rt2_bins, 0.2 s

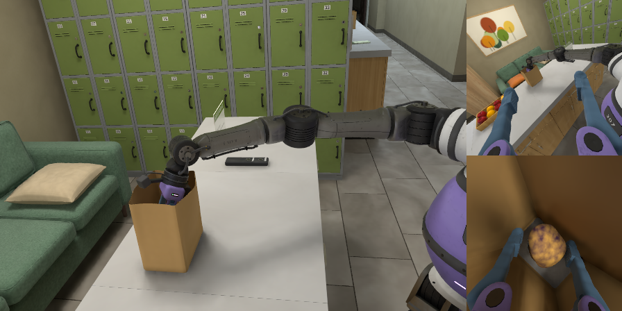R 724 -547 97, 47 -1 -88, -26 -96 -13, 73. L 357 99 461, 14 -98 -17, -99 -12 -9, 100. Camera 985 226 656, -49 -76 -43, -81 58 -8

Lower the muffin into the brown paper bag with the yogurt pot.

0 127 128 129 128 128 128 69 128 128 128 128 128 128 0
